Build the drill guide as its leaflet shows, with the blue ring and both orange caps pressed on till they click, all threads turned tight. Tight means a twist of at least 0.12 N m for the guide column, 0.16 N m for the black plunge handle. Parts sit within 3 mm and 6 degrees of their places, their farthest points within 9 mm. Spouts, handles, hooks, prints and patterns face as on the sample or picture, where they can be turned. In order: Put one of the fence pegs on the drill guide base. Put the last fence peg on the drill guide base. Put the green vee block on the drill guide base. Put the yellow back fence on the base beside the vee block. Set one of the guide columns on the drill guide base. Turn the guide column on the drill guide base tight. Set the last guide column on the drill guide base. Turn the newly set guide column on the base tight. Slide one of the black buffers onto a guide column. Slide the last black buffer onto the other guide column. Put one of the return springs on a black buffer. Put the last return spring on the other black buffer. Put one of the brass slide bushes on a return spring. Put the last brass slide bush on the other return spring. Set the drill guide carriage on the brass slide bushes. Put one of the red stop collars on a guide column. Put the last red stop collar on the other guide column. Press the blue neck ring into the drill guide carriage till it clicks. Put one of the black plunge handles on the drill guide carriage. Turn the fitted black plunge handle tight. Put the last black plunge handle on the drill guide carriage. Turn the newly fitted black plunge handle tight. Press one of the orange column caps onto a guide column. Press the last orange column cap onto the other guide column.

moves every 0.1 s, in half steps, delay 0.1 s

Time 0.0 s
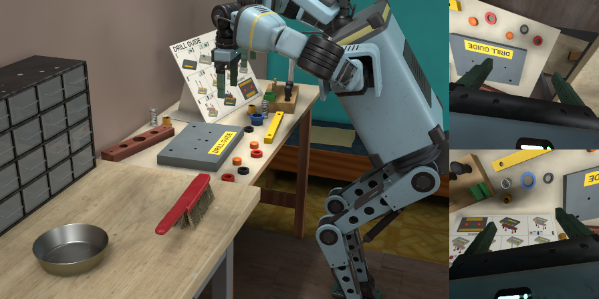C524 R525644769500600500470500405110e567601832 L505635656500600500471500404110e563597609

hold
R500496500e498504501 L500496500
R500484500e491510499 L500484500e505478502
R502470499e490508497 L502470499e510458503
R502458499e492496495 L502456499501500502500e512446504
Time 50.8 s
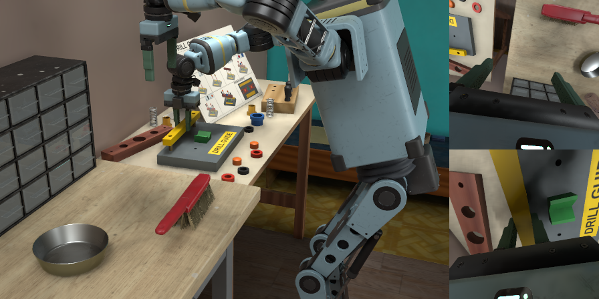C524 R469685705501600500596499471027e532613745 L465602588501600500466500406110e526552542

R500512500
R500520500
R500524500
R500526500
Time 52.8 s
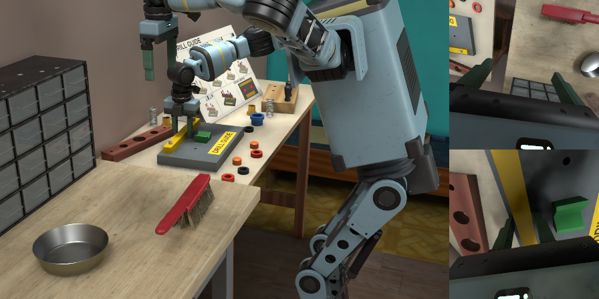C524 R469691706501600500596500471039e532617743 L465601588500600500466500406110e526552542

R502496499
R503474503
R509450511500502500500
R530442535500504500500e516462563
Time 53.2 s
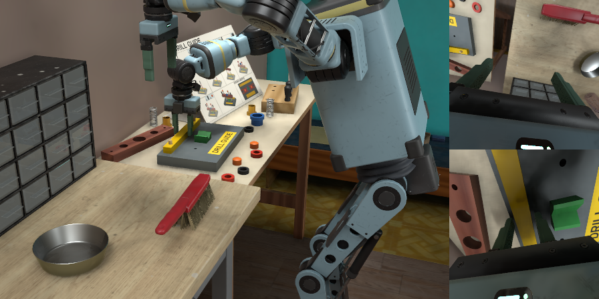C524 R469687706500600500596500471039e532616745 L465602588501600500466500406110e526552542

R554446560500506500500e532462591
R565456577500506500500e546468602
R569462581499506498500
R571466580499506498500
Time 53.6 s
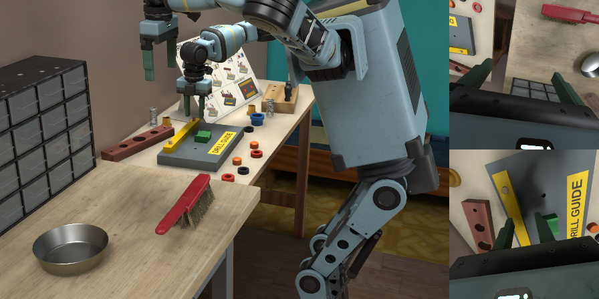C524 R480676719500600500594500467039e539608762 L465602588501600500466500406110e526552542

R569466579499506498500
R569468581501506497500
R570468583501506497500e576476572
R569468581500506500500e583474567
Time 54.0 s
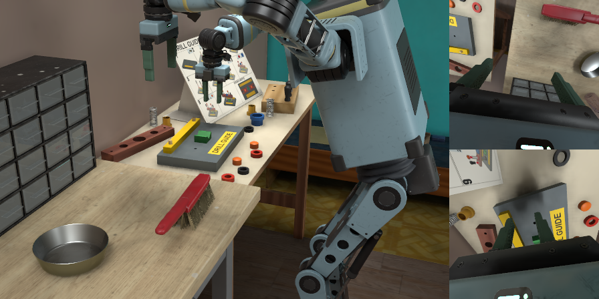C524 R497668739500600500593500462039e557603784 L465602588501600500466500406110e526552542

R569470581500506500500e587478561
R571470580500506500500
R571470580499506498503
R569468581499506498500
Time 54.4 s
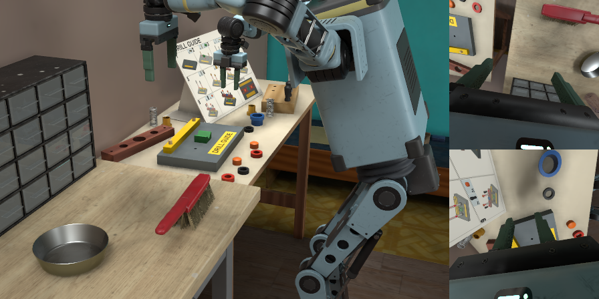C524 R510662754500600500591500458039e572600794 L465602588501600500466500406110e526553542

R569470581500508500500
R569468581500508500500
R569468581499506498500e595484518
R569470579501506497500e590486512
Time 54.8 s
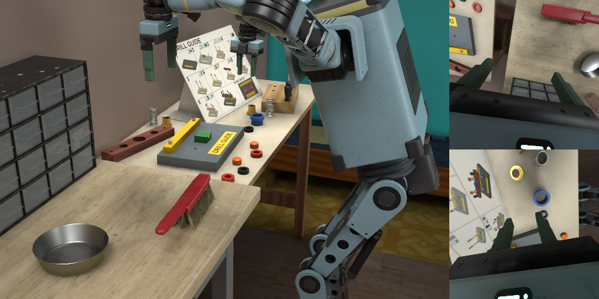C524 R525655771500600500589500454042e594597801 L465602588500600500466500406110e526552542

R569468581502506499500e589492505
R569468581500506500500e587496500
R569468581500506500500
R569470581500506500500
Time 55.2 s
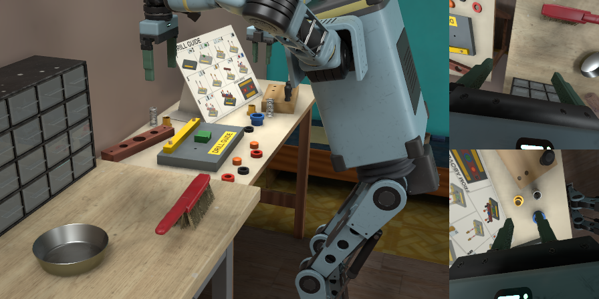C524 R540648789500600500586500450042e614595803 L465601588500600500466500406110e526552542

R569470579500506500500
R569470581500506500500
R569470581500506500500
R569470581502508499500
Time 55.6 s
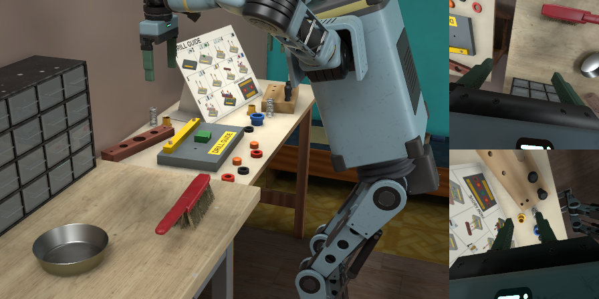C524 R555642806499600500584500446042e630596800 L465602588501600500466500406110e526552542

R568472578502508499500
R560478570
R548484558500504500500
R529492533
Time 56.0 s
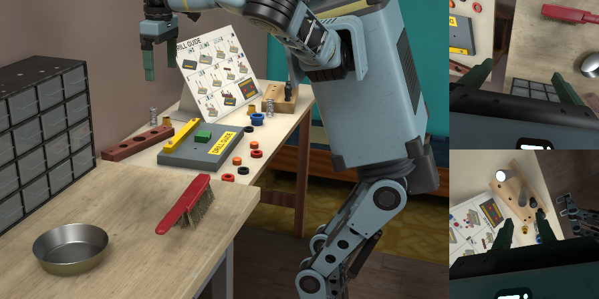C524 R569636822499600500582500442042e640596797 L465602588500600500466500406110e526552542

hold
hold
R497500499
hold
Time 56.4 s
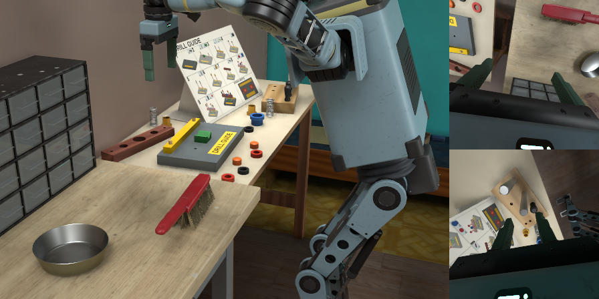C524 R572635825500600500581500441042e642596797 L465602588501600500466500406110e526552542

hold
R497520499501500497500
R496540500
R496550500
R500552500
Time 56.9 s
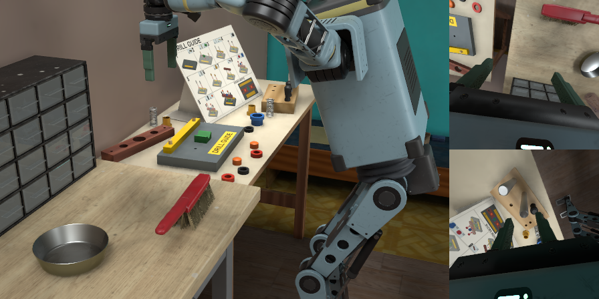C524 R571640825501600500581500441042e641596797 L465602588500600500466500406110e526552542

R500552500
R500550500e503508501
R500544500e501508502
R500534500e501504502
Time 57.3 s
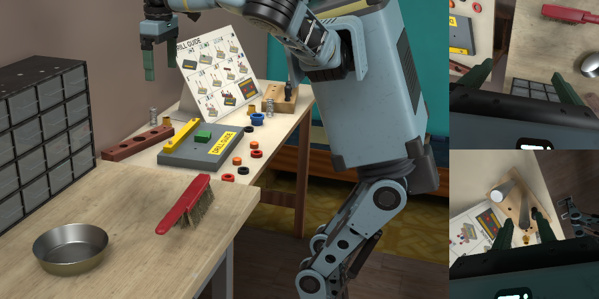C524 R571651824501600500581499442042e642597796 L465602588500600500466500406110e526553542

R500518500
hold
hold
R501498502500500500494
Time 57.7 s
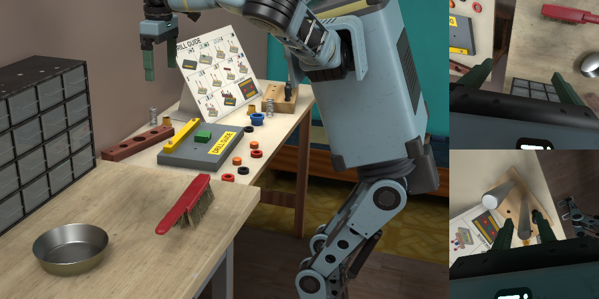C524 R571656824501600500581500442042e642597796 L465602588500600500466500406110e526552542

hold
R500500500500500500494
hold
R500500500500500500494
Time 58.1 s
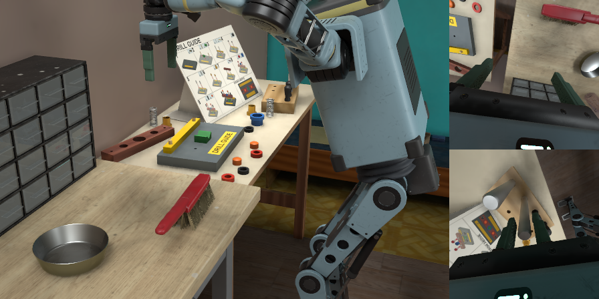C524 R571655825501600500581500442030e642597796 L465602588501600500466500406110e526552542

hold
R500500500500500500494
hold
R500500500500500500494
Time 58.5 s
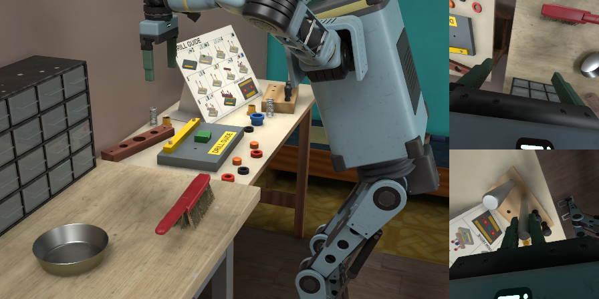C524 R571655825501600500581500442019e642597796 L465602588500600500466500406110e526552542

hold
hold
hold
R500478500
R497454499
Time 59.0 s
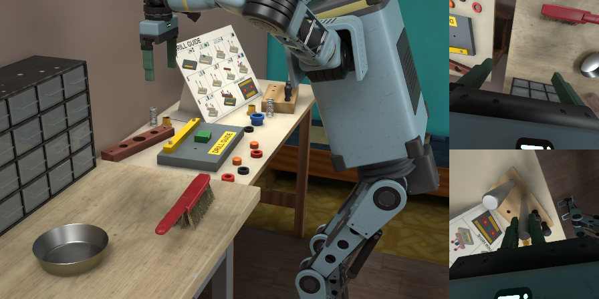C524 R571655825501600500581499442019e642597796 L465602588500600500466500406110e526552542

R494440496500498500500
R487438490500490500500
R461448471500472500500
R434464448500452500500
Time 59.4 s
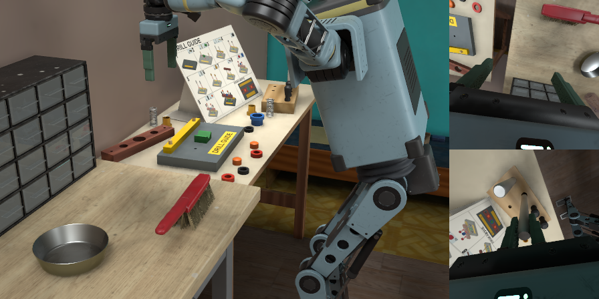C524 R570644824501600500583499444019e641596797 L465602588500600500466500406110e526552542

R418480435500442500500
R414488430500440500500
R414494430500442500500
R415496432501442502500e426486514
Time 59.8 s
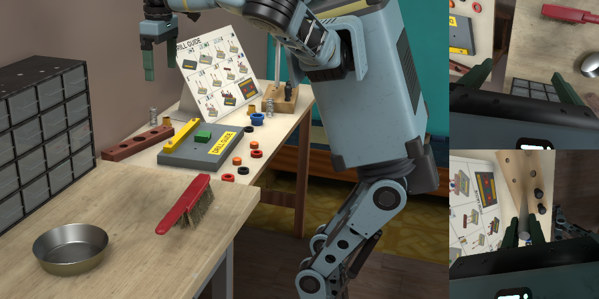C524 R554639811501600500598499480019e629595801 L465602588501600500466500406110e526552542

R416500431501442502500e423484509
R417498429500440500500e417488505
R420502425500442500500
R421498423500442500500
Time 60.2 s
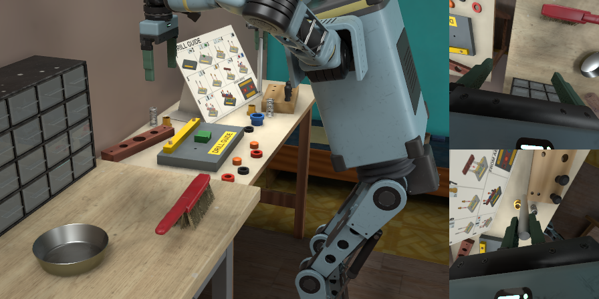C524 R536639796501600501597499524019e611593803 L465602588501600500466500406110e526552543

R425500421500442500500
R427500416500440500500
R433500413500442500500e413492480
R438498411498442501500e418490476
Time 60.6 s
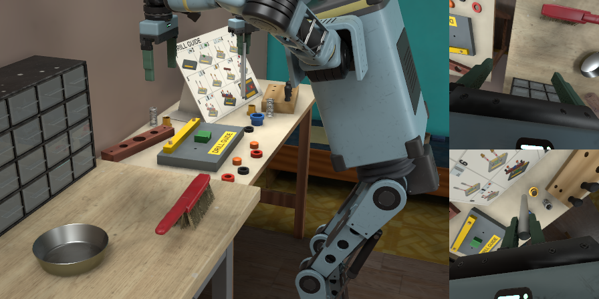C524 R519639779501600501577499564019e592592801 L465602588500600500466500406110e526552543

R443498407499442503500e420490471
R448498403501442502500
R453502400500440500500
R457502399500440500500
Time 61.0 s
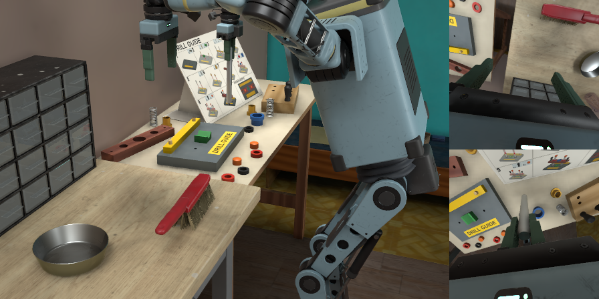C524 R507639759500600501543500590019e574590795 L465601588500600500466500406110e526552542

R461500399500442500500
R465502398500442500500e431496449
R467506397500442500500e430498443
R466510399500444500500e436500441
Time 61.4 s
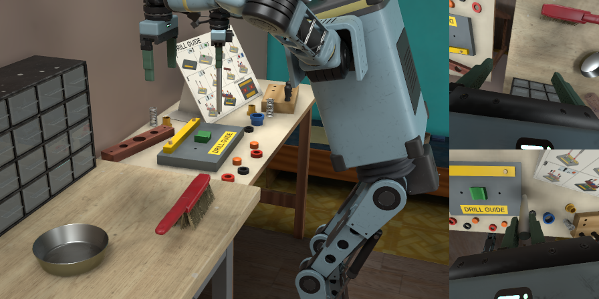C524 R497640734500600500494500600019e554590781 L465601588500600500466500406110e526552542

R470522415500448500500e444508446
R477524436498458501500e460510458
R490520465500476500500
hold
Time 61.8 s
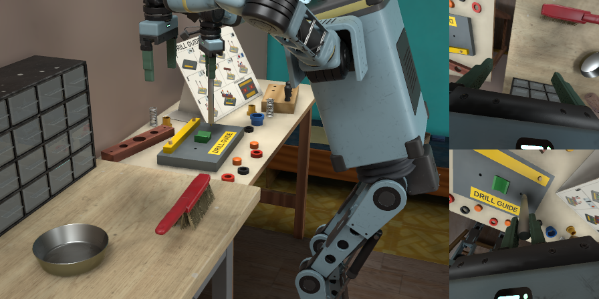C524 R492644719500600500462500593019e546592773 L465602588501600500466500406110e526553543

R500498500
hold
R500500500498500501490
R500508500
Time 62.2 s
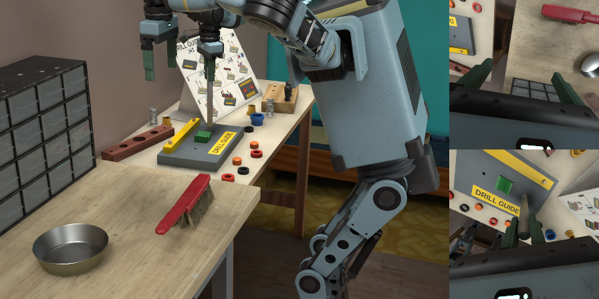C524 R491645717500600501459499591019e545592772 L465601588500600500466500406110e526553543

R500514500499500498500
R500516500
R498514501
R500514500
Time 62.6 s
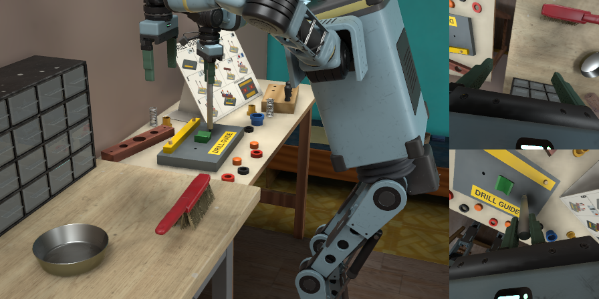C524 R491648717501600500459501591019e545594772 L465602588501600500466500406110e526553542

R500514500
R500510500
hold
hold
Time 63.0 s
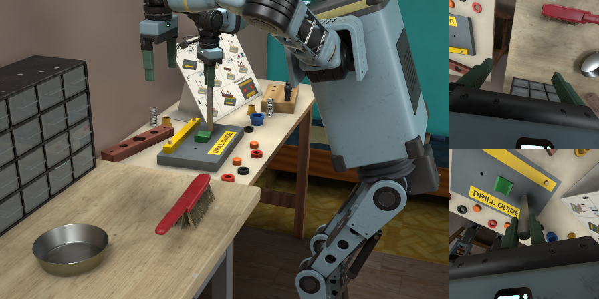C524 R491650717501600500459500591019e545595772 L465601588500600500466500406110e526553542

hold
R500504500500532500500
R500504500500564500500
R500504500500588500500e500498500
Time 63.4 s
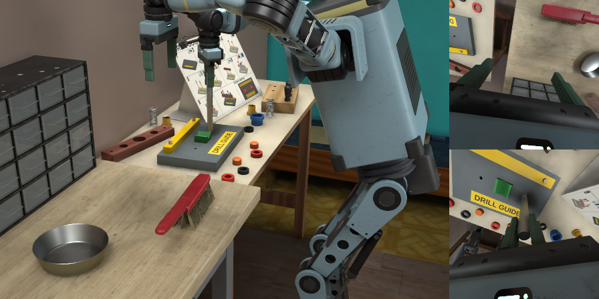C524 R491650717500600500480500598019e545595772 L465602588501600500466500406110e526553542

R500504500500602500500
R500504500500608500500
R500504500500610500500
R500504500500610500500e499498498
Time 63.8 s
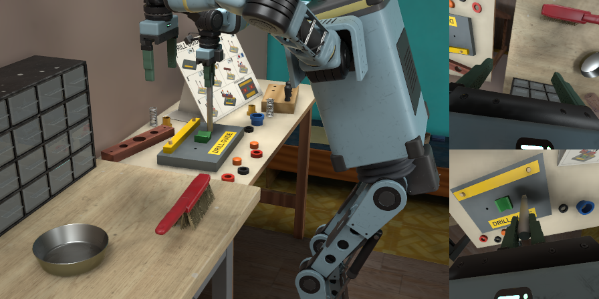C524 R491650717500600500546500589019e545595772 L465602588500600500466500406110e526553542

R500504500500608500500
R500504500500608500500
R500504500500610500500e500500500
R500504500500610500500
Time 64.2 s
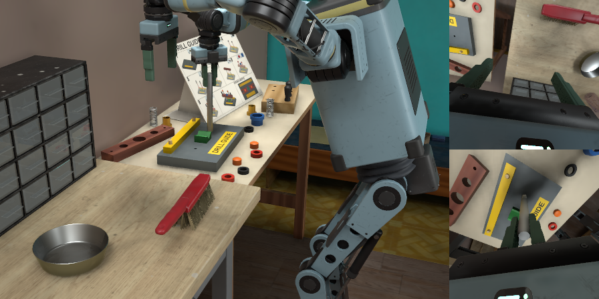C524 R491650717500600500596500529019e545595772 L465602588500600500466500406110e526552542

R500504500500610500500
R500504500500608500500e500498500
R500504500500608500500
R500504500500608500500
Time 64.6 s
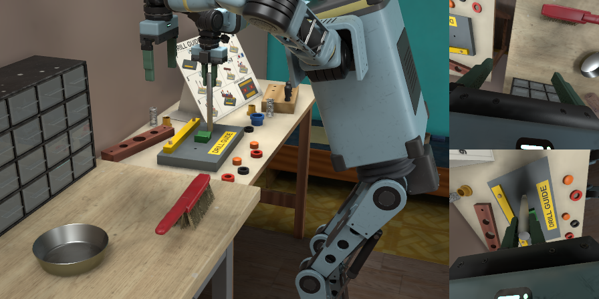C524 R491650717500600500587500451019e545595772 L465602588500600500466500406110e526552542

R500504500500610500500e500500500
R498504501500610500500
R498504501500608500500
R500504500500608500500e500498500
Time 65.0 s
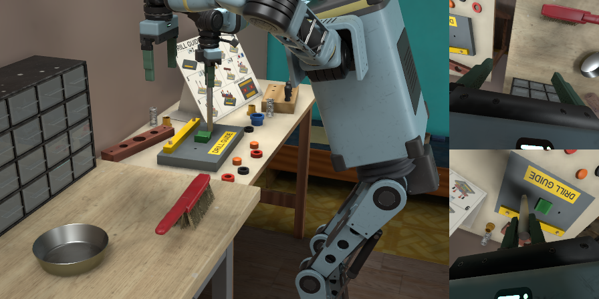C524 R491650717501600500515500401019e545595772 L465602588500600500466500406110e526552542

R498504501500610500500
R498504501500608500500
R498504501500608500500e500500500
R498504501500608500500
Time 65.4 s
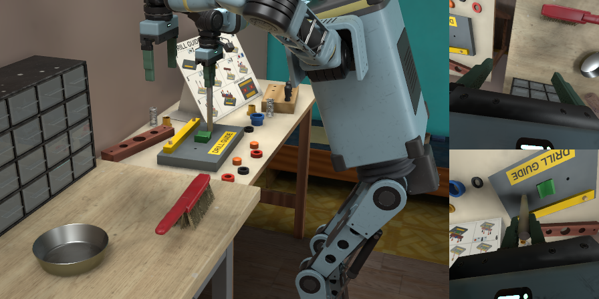C524 R491650717501600500448501415019e545594772 L465602588500600500466500406110e526552542

R498504501500610500500
R498504501500608500500e501498502
R498504501500608500500
R500504500500610500500
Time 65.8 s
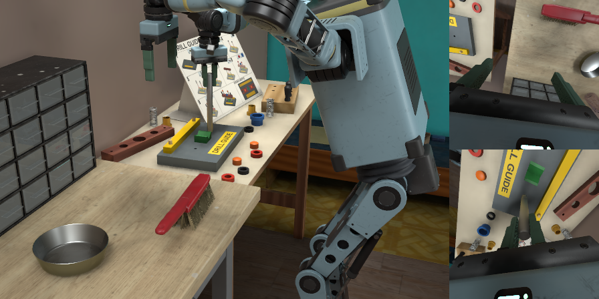C524 R491650717501600500402501478019e545594772 L465602588501600500466500406110e526552542

R500504500500606500500e503498503
R498504501500582500500
R498504501500554500500
R500504500500528500500
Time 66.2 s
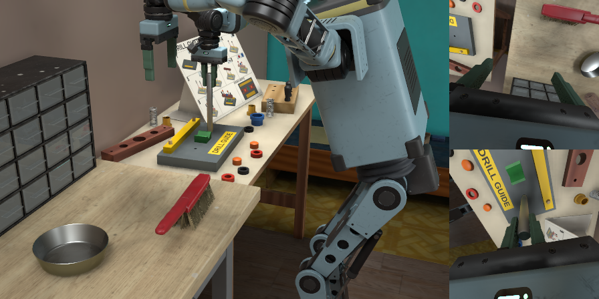C524 R491650717501600500410501544019e545593772 L465601588500600500466500406110e526552542

hold
hold
hold
R500506500500500500510
R500506500500500500509
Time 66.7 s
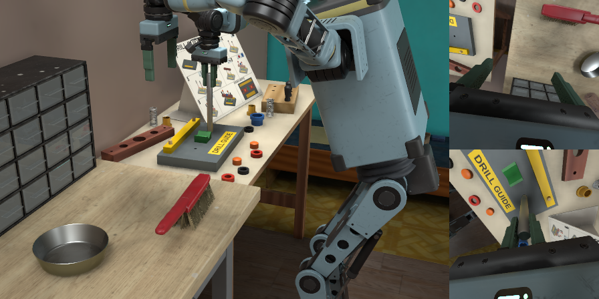C524 R491650717501600500414501551019e545594772 L465602588500600500466500406110e526552542

hold
hold
R500498500500492500500
R501500502500480500500
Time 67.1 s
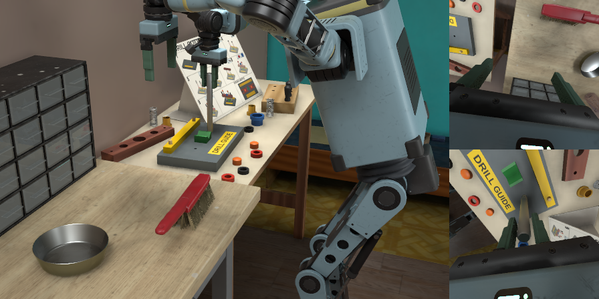C524 R491651717501600500414501551028e545594772 L465602588500600500466500406110e526552542

R498500501500462500500
R498500501500442500500
R500500500500424500500e500496500
R502500499500410500500
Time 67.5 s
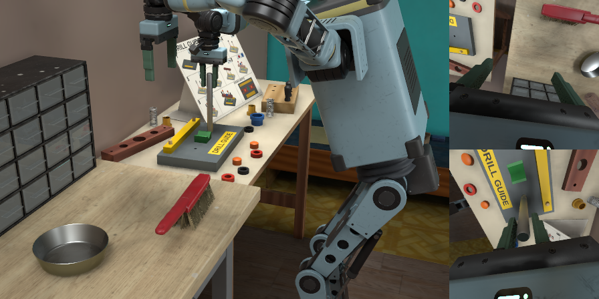C524 R491651717501600500403501526028e545594772 L465602588500600500466500406110e526552542

R500498500500398500500
R500500500500396500500
R500500500500396500500e500498500
R500500500500396500500
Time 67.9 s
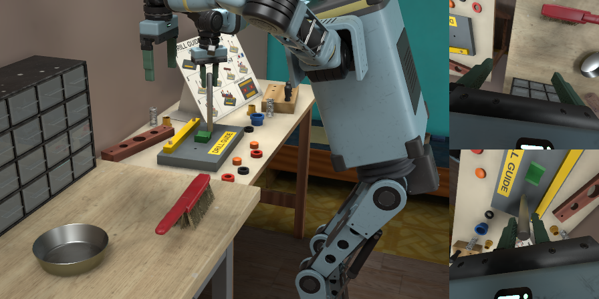C524 R491651717500600500410500456028e545595772 L465602588500600500466500406110e526552542

R500498500500396500500
R500500500500396500500e500498500
R500500500500394500500
R500500500500394500500
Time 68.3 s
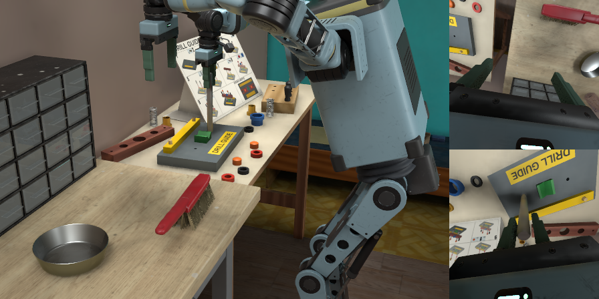C524 R491651717500600500467500406028e545594772 L465602588500600500466500406110e526552542

R500500500500394500500
R500500500500396500500e500496500
R500500500500396500500
R500498500500396500500
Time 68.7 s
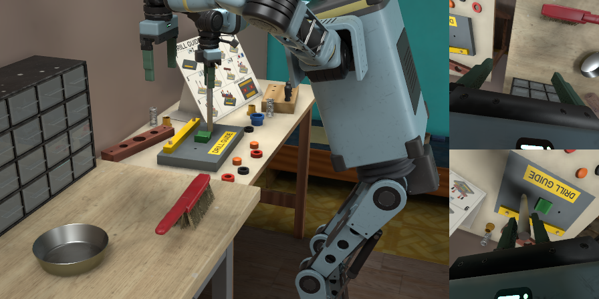C524 R491650717500600500551500414028e545594772 L465602588501600500466500406110e526552542

R500500500502396499500
R500500500500396500500e499498498
R500500500500396500500
R499498503500396500500
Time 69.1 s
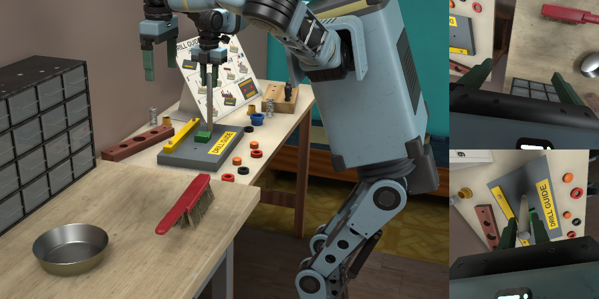C524 R491650717501600500594499465028e545595772 L465602588500600500466500406110e526552542

R500502500500396500500e500500500
R500500500500394500500
R500500500500396500500
R500500500500396500500
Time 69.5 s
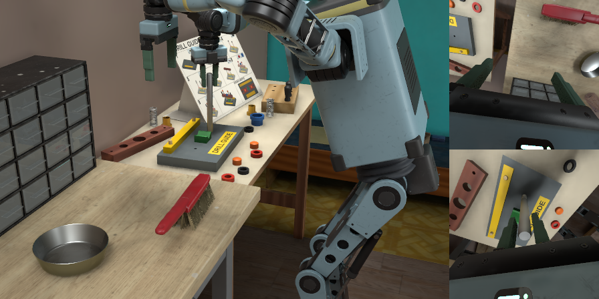C524 R491650717501600500587499549028e545595772 L465602588500600500466500406110e526552542

R500500500500394500500e500496500
R500500500500396500500
R500500500500396500500
R500500500500396500500
